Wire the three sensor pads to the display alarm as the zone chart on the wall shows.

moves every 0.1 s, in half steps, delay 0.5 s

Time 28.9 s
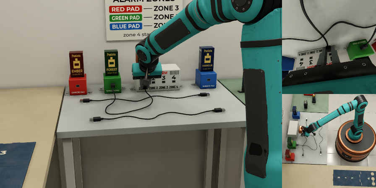C518 R500616619491580560401500486015

R501496510502502500500
R501496522504504503500
R500496530
R500498532502504500500
R499498526
R497498524
R498496520
R498496518
R500498516502500502500
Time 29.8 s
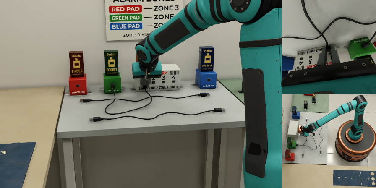C518 R500616622492579561401499487015

R500498518504500502500
R500498518
R500498520506500501500
R500498518
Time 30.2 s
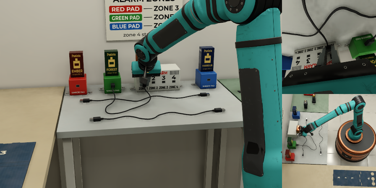C518 R499616626493579561401500488015

hold
R501498504502500500500
R502496496500500500500
hold
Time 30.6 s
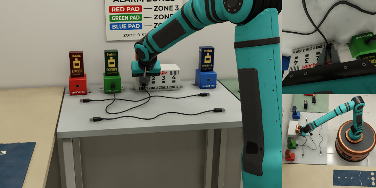C518 R499616628492579561401499488015

hold
R502496496
hold
hold
R502496496498502500515
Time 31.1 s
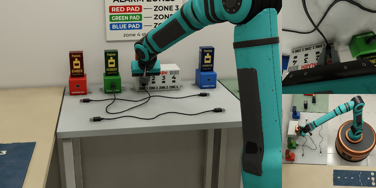C518 R499616629492578562401500488015

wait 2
R500498498500500500500
R501492494502496500500
R502478482502490500500
R496462467500478500500
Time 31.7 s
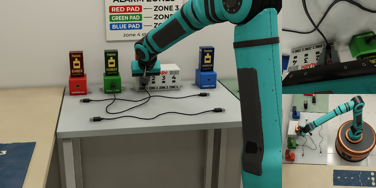C518 R499616629492578561401500488023

R482452453500466500500
R462456449500452500500
R441470452500444500500
R425484459498438499500
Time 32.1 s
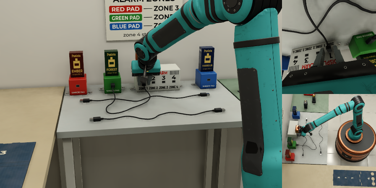C518 R499615628492579561401500487030

R415496465498434499500
R410502466497434501500
R407504468499432502500
R406504469499434502500
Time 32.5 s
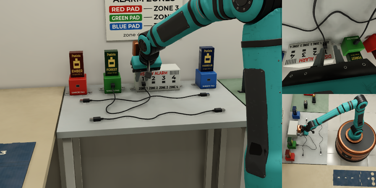C518 R496608621480579558405500468030

R407504469500432500500
R407504468500434500503
R407504469498432501500
R408504467498434501500
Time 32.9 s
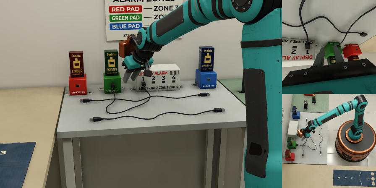C518 R484608616464579549420500439030

R408504469498432501500
R410504469500436500500
R418504472498440501500
R431504477498450500500
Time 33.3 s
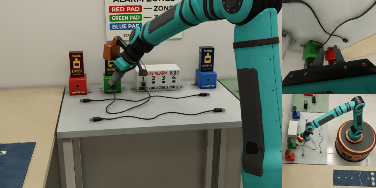C518 R468609611448580532449501414031

R448502482498462500500
R466500486500474500500
R482498491
hold
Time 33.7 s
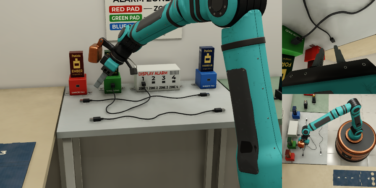C518 R451610605440580508488501401033

hold
hold
R502512502
R502526504
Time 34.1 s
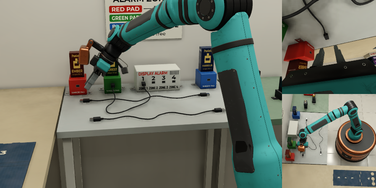C518 R443610603440580495509500400033

R501544506498502500500
R501554506
R502554504
R502548502
R502532500
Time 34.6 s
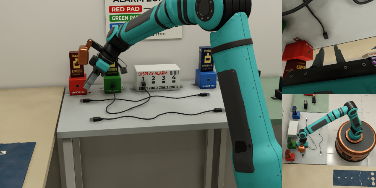C518 R442611602440580493511500401033

R502522498
hold
hold
R502498500
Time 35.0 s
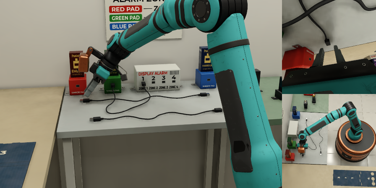C518 R442618603440580493511499401033

R502496500500500500467
hold
hold
hold
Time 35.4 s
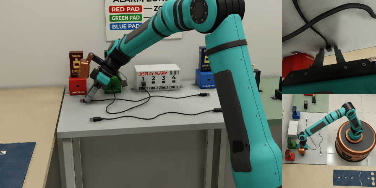C518 R442624604440580493510499401033

hold
hold
R500480498500504502500
R500462498500510502500
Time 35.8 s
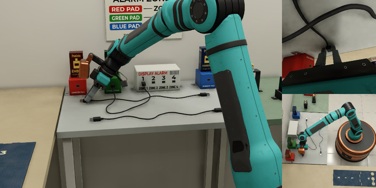C518 R442624604440580493510499401015

R498444498502526500500
R496438500502540500500
R492444500502554500500
R490456500500562500500
R488468499500566500500
R489480498502568500500
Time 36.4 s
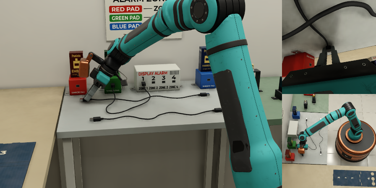C518 R442622604440580494509499400015

R489488497502566501500
R488492498503566501500
R488496499500564500500
R488498500500564500500
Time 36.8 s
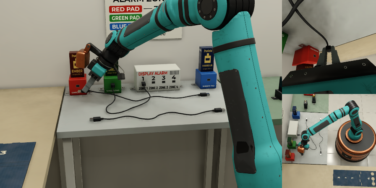C518 R441614604440580508487500401015

R488500501500564500500
R489500502501562501500
R489502506503564500500
R489504512503566500500
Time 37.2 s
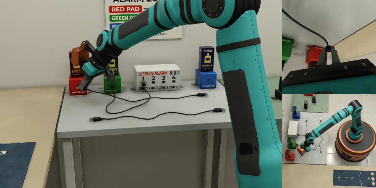C518 R439611604449580532446500416015

R488508519503564499500
R488510525502558501500
R491512529500548500500
R496514530500534500500
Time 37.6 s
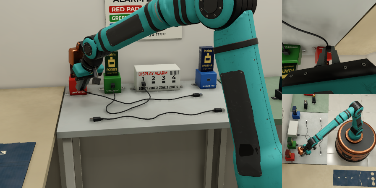C518 R436612604464580548420500440015

R497512524500520500500
R500506514500510500500
hold
hold
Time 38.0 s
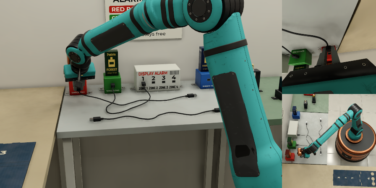C518 R434613606481580557405500469015

hold
hold
hold
hold
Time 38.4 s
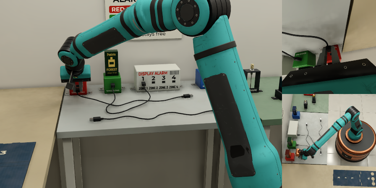C518 R433616611493580560401501487015

hold
hold
R499494506502500502500
R496494516
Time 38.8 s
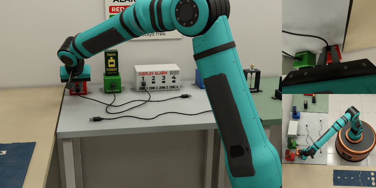C518 R433616611493580560401501488015

R497494526502498502500
R497496530
R499498528
R499496524
R499496520
R500494518
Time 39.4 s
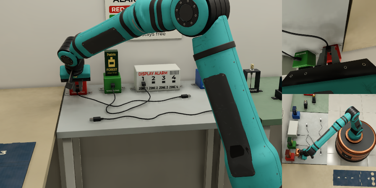C518 R433616611493580560401500488015

R500496516502500500500
R500498518504500500500
R499498520506500501500
R499498522506500501500
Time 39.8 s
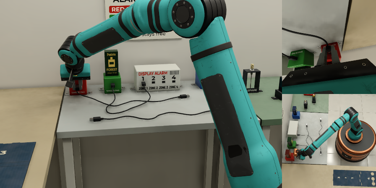C518 R432616617492579560401500487015

hold
R500498516
R502498502502500502500
R502496496500500502500
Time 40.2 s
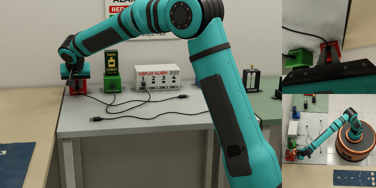C518 R431616619492580560401500488015

R503496494
R502496496500500500500
hold
hold
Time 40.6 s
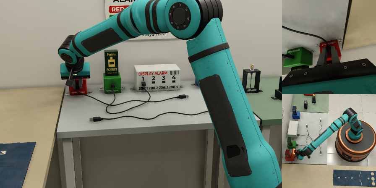C518 R431616620493579561401500488015

R504496499500500500515
hold
hold
hold
